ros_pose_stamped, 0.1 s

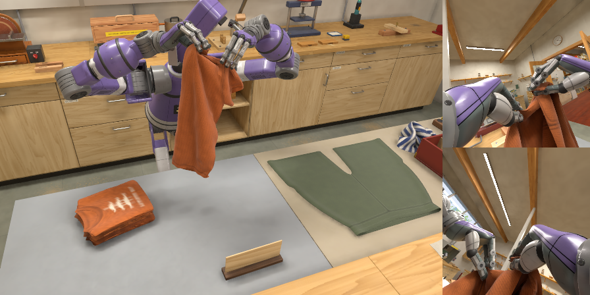R 499 -10 1400, 75 57 -34, 27 20 94, 0, tips 14 38 125, 22 52 126, 2 55 127, -13 48 122. L 517 48 1357, 38 -67 -64, -72 23 -66, 0, tips 16 -38 125, 22 -52 126, 3 -49 126, -13 -47 122. Base. Camera 1404 -284 1721, -76 28 -58, 33 94 2
right_pose: {position: {x: 0.4995, y: -0.0101, z: 1.3996}, orientation: {x: 0.364, y: 0.732, z: 0.515, w: 0.256}}
right_gripper: {position: 0.0005}
right_thumb: {thumb_x: 0.0139, thumb_y: 0.0381, thumb_z: 0.1251}
right_index: {index_x: 0.0217, index_y: 0.0524, index_z: 0.1263}
right_middle: {middle_x: 0.0020, middle_y: 0.0548, middle_z: 0.1274}
right_ring: {ring_x: -0.0126, ring_y: 0.0476, ring_z: 0.1217}
left_pose: {position: {x: 0.5172, y: 0.0480, z: 1.3568}, orientation: {x: 0.455, y: -0.783, z: 0.423, w: 0.006}}
left_gripper: {position: 0.0000}
left_thumb: {thumb_x: 0.0155, thumb_y: -0.0378, thumb_z: 0.1250}
left_index: {index_x: 0.0218, index_y: -0.0516, index_z: 0.1261}
left_middle: {middle_x: 0.0029, middle_y: -0.0493, middle_z: 0.1259}
left_ring: {ring_x: -0.0125, ring_y: -0.0473, ring_z: 0.1220}
base: {forward: 0.0000, left: 0.0000, turn_left: 0.000}

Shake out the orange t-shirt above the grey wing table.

right_pose: {position: {x: 0.4992, y: -0.0101, z: 1.4003}, orientation: {x: 0.364, y: 0.732, z: 0.515, w: 0.257}}
right_gripper: {position: 0.0000}
right_thumb: {thumb_x: 0.0216, thumb_y: 0.0843, thumb_z: 0.0968}
right_index: {index_x: 0.0177, index_y: 0.0226, index_z: 0.1108}
right_middle: {middle_x: 0.0048, middle_y: 0.0374, middle_z: 0.1171}
right_ring: {ring_x: -0.0124, ring_y: 0.0467, ring_z: 0.1213}
left_pose: {position: {x: 0.5160, y: 0.0546, z: 1.3616}, orientation: {x: 0.447, y: -0.792, z: 0.413, w: -0.051}}
left_gripper: {position: 0.0003}
left_thumb: {thumb_x: 0.0212, thumb_y: -0.0832, thumb_z: 0.0981}
left_index: {index_x: 0.0174, index_y: -0.0223, index_z: 0.1100}
left_middle: {middle_x: 0.0056, middle_y: -0.0353, middle_z: 0.1179}
left_ring: {ring_x: -0.0125, ring_y: -0.0472, ring_z: 0.1220}
base: {forward: -0.0001, left: -0.0001, turn_left: 0.000}
